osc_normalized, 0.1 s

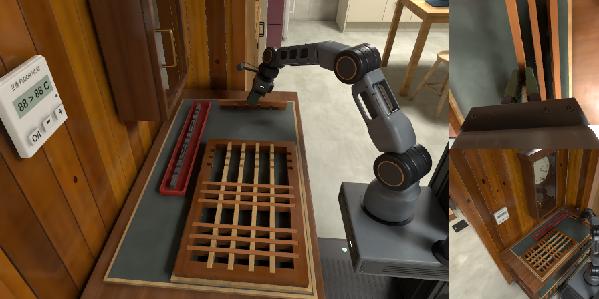R 499 -399 854, 42 0 -91, 0 -100 0, 11. Camera 455 761 1488, 11 -79 -61, -99 -12 -3

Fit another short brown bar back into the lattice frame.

[0.001, 0.045, 0.031, 0.000, 0.000, 0.000, 1.00]
